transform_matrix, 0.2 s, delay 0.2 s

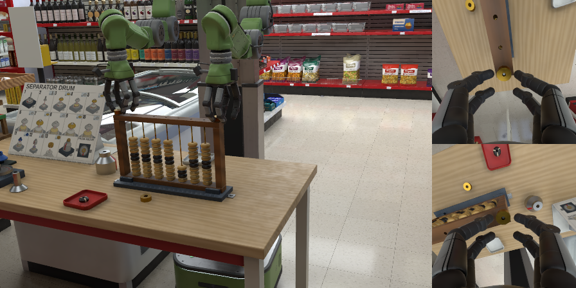R 585 -129 1049, 0 0 -100, -36 -93 0, 34, tips 19 -25 147, 18 25 146, -18 25 147, -18 -25 147. L 632 222 1048, 0 0 -100, -97 25 0, 33, tips 18 24 146, 18 -25 146, -18 -25 146, -18 25 147. Base. Camera 1823 639 1372, -89 -33 -31, -33 94 -5
right matrix: 0.934 -0.357 0.001 0.585 -0.357 -0.934 -0.003 -0.129 0.002 0.003 -1.000 1.049; gripper: 0.034; thumb: 0.019 -0.025 0.147; index: 0.018 0.025 0.146; middle: -0.018 0.025 0.147; ring: -0.018 -0.025 0.147
left matrix: -0.254 -0.967 0.004 0.632 -0.967 0.254 -0.002 0.222 0.001 -0.004 -1.000 1.048; gripper: 0.033; thumb: 0.018 0.024 0.146; index: 0.018 -0.025 0.146; middle: -0.018 -0.025 0.146; ring: -0.018 0.025 0.147
base: 0.000 0.000 0.000

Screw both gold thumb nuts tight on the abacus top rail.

right matrix: 0.964 0.266 -0.002 0.584 0.266 -0.964 -0.002 -0.140 -0.003 0.002 -1.000 1.049; gripper: 0.014; thumb: 0.019 -0.014 0.144; index: 0.018 0.011 0.143; middle: -0.018 0.010 0.143; ring: -0.018 -0.010 0.143
left matrix: 0.371 -0.928 0.002 0.621 -0.928 -0.371 0.000 0.221 0.001 -0.002 -1.000 1.048; gripper: 0.017; thumb: 0.018 0.017 0.146; index: 0.018 -0.017 0.146; middle: -0.018 -0.016 0.146; ring: -0.018 0.015 0.146
